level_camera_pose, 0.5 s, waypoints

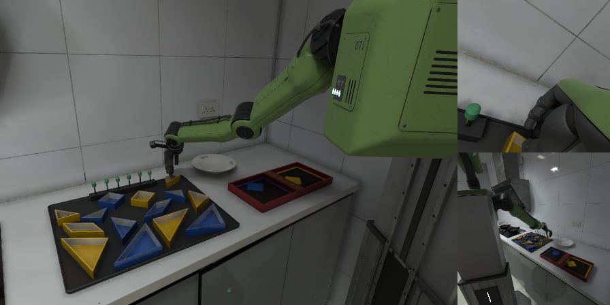R -210 501 1042, 1 100 1, -29 0 96, 13, tips 15 33 125, 24 61 125, 6 60 126, -10 40 66. Base. Camera 550, 2 36 93, 100 -6 0
R448625510501600501471500596013t500500500i500500500m500500500r500500500 B500500500

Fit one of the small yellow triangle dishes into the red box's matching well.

R448631510500600497471503596013m501501500r500500499
